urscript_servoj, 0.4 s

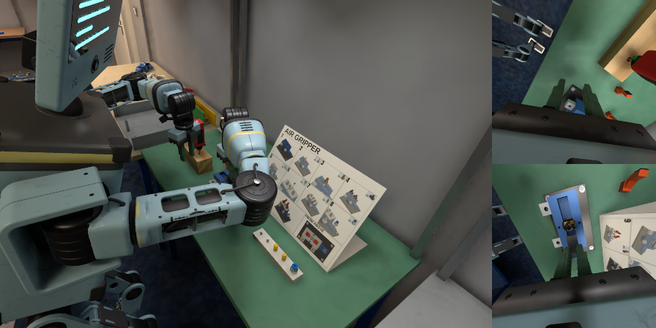R joints 105 17 -80 90 -95 99 -19, 496 -43 1002, -1 0 -100, 100 0 -1, 11. L joints 108 38 -83 120 91 -95 14, 398 136 1004, 0 0 -100, 93 36 0, 34. Torso joints 454. Base. Camera 109 -680 1578, 46 67 -58, 84 -54 3
servoj([1.8388, 0.3049, -1.3899, 1.5696, -1.6528, 1.7205, -0.3236]) # right
rq_move(229) # right
servoj([1.8890, 0.6660, -1.4547, 2.1022, 1.5889, -1.6663, 0.2369]) # left
rq_move(176) # left
set_torso([0.454])
set_base([0.000, 0.000, 0.0000])

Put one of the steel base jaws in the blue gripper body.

servoj([1.8345, 0.3006, -1.3901, 1.5624, -1.6580, 1.7189, -0.3271]) # right
rq_move(254) # right
